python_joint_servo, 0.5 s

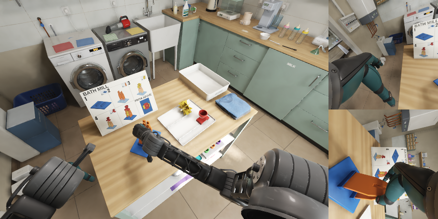R joints -6 13 -3 114 -24 -61 -12, 519 -377 145, 18 -67 -72, 98 18 8, 31, tips 15 14 124, 15 75 126, 6 44 67, -10 42 59. L joints 80 19 -82 104 45 -92 96, 527 -45 327, 1 -15 -99, -98 -20 2, 96, tips 15 12 123, 21 -106 124, 4 -106 125, -13 -107 122. Torso joints 580. Base. Camera 201 -66 821, 34 -56 -76, -85 -53 0
right.servo_j([-0.098, 0.225, -0.053, 1.982, -0.417, -1.062, -0.203])
right.gripper.move(0.031)
right.move_thumb(0.015, 0.014, 0.124)
right.move_index(0.015, 0.075, 0.126)
right.move_middle(0.006, 0.044, 0.067)
right.move_ring(-0.010, 0.042, 0.059)
left.servo_j([1.394, 0.323, -1.431, 1.813, 0.786, -1.606, 1.673])
left.gripper.move(0.096)
left.move_thumb(0.015, 0.012, 0.123)
left.move_index(0.021, -0.106, 0.124)
left.move_middle(0.004, -0.106, 0.125)
left.move_ring(-0.013, -0.107, 0.122)
torso.move(0.580)
base.move(0.000, 0.000, 0.000)

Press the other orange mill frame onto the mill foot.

right.servo_j([-0.052, 0.239, -0.235, 1.907, -0.678, -1.132, -0.134])
right.gripper.move(0.016)
right.move_thumb(0.015, 0.019, 0.124)
right.move_index(0.015, 0.070, 0.125)
right.move_ring(-0.010, 0.041, 0.060)
